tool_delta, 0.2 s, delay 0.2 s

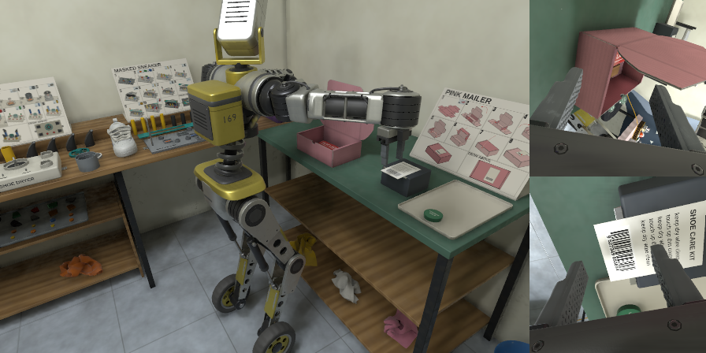R 403 516 1016, 4 100 -3, 86 -2 50, 60. L 184 490 1602, 45 50 -74, 27 -87 -41, 64. Base. Camera 642, -3 48 87, 100 6 0

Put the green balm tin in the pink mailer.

R381490508500503501506 L500500500 B500500500
